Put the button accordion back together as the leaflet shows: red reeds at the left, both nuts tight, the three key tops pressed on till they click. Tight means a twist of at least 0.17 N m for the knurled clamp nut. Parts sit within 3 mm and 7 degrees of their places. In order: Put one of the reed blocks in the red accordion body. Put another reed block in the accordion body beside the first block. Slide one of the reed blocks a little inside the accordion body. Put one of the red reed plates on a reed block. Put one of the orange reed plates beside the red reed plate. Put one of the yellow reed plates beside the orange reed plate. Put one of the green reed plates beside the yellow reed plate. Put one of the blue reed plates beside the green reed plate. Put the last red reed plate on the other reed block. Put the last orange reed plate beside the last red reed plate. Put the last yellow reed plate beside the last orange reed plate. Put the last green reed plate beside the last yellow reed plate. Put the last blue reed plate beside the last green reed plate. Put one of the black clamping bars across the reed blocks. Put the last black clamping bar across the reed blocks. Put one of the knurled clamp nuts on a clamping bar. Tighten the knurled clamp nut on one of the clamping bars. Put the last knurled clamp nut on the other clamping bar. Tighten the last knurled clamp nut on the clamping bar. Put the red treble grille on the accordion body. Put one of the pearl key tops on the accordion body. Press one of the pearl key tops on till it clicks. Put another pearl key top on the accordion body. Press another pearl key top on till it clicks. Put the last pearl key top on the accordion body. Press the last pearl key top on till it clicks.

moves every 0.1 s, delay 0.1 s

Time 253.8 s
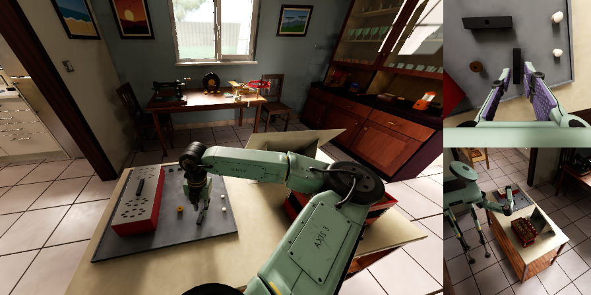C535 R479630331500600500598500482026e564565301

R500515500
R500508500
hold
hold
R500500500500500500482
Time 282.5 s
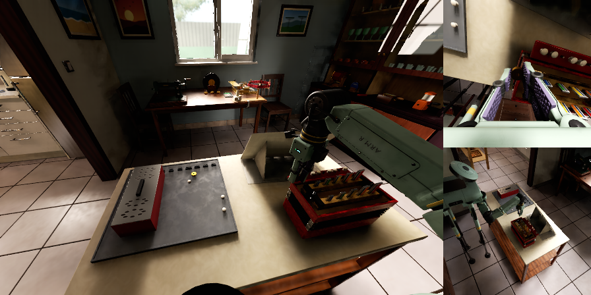C535 R565591336499600500587501549023e581554251

R567486501500463499500e498494499
R569488501501464499500e500501506
R568490502501466499500e500504513
R568492502500468499500
R568492502500471499500
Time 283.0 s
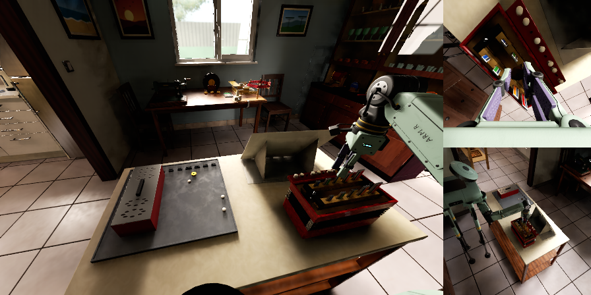C535 R600584337499600500540500592023e581553253

R566495502500475498500
R559502502500479498500
R548511502500485498500
R529521501500492498500
R511526501500497498500
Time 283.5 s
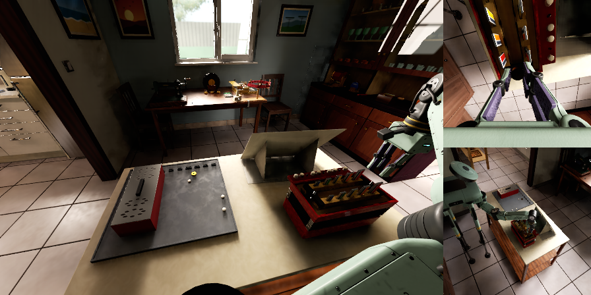C536 R630585337498600500503500600023e578554270

R502524501
R500517501
R500508501
hold
hold
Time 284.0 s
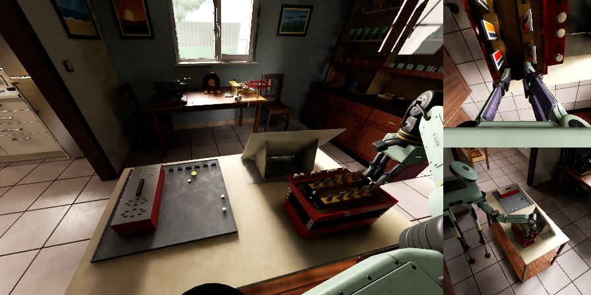C536 R632594337500600500502500600023e580559268

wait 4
R500501500
R499504501
R499505501
R500505500
R500505499
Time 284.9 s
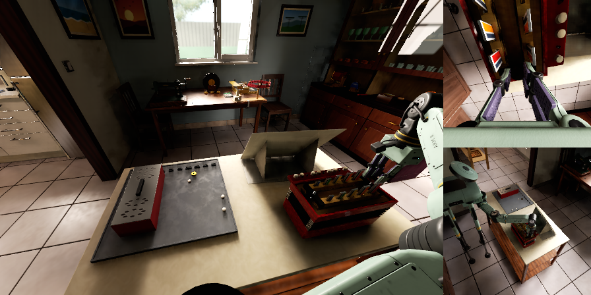C536 R631595337500600500502500600023e580559267

R500507500
R500508500
R501500500
R501500500
hold
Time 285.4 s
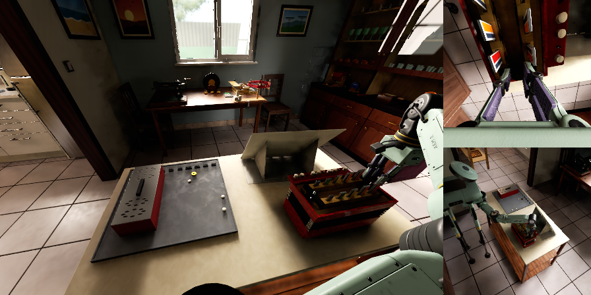C536 R632595337500600500502500600022e580559267

hold
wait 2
R500496500
R500494500
R500495500
hold
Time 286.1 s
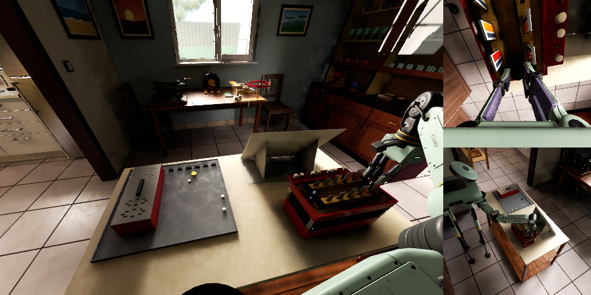C536 R632594337500600500502500600022e580559268

hold
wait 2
R500501499
R500503499
R500504499
R500505500
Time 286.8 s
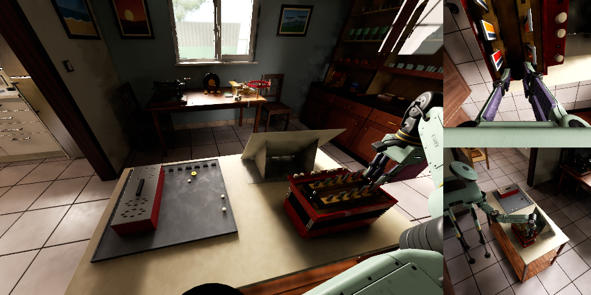C535 R631594337500600500502500600022e580559267

R500505500
R500505500
R500504500
R500502500500499500500
hold
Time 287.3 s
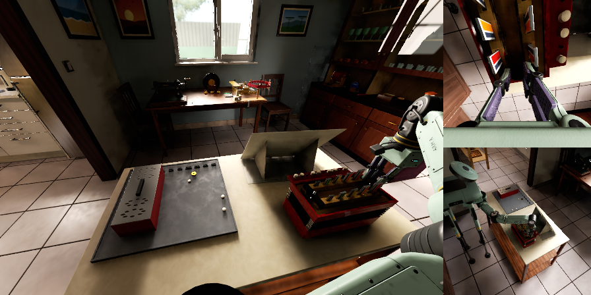C535 R632597337500600500502500600022e580560267

hold
R500500500500521500506
R500500500500542500500
R500500500500551500500
R500499500500551500500
